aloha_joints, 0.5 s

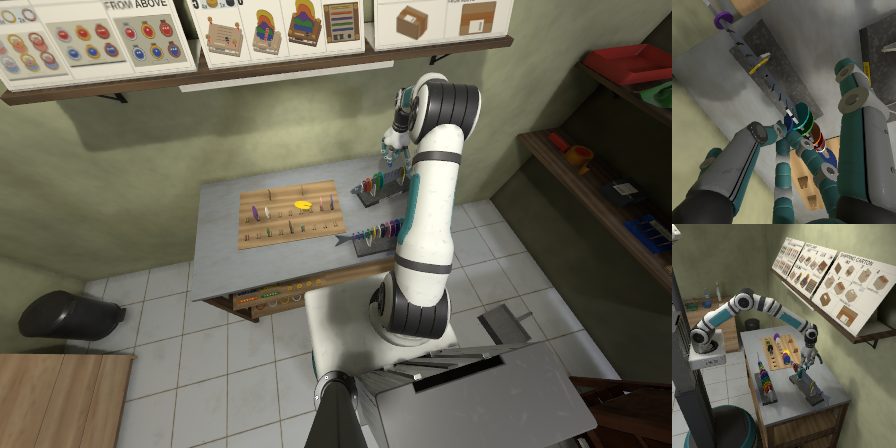R joints 22 46 76 1 58 -124, 659 -234 216, 0 2 -100, -20 98 2, 1, tips 0 -8 147, 90 -29 145, 6 7 148, -6 7 148, -90 -29 145. Torso joints 766. Base. Head -14 59. Camera 9 169 897, 50 -12 -86, -24 -97 0
[0.380, 0.800, 1.332, 0.018, 1.018, -2.164, 0.01, 0.000, -0.008, 0.147, 0.090, -0.029, 0.145, 0.006, 0.007, 0.148, -0.006, 0.007, 0.148, -0.090, -0.029, 0.145, 0.766, 0.000, 0.000, 0.000, -0.243, 1.032]

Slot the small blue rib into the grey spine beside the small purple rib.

[0.518, 1.035, 0.954, 0.008, 1.155, -2.305, 0.00, 0.000, -0.001, 0.143, 0.090, -0.029, 0.145, 0.001, 0.000, 0.143, 0.000, 0.001, 0.144, -0.089, -0.029, 0.145, 0.766, 0.000, 0.000, 0.000, -0.243, 1.032]
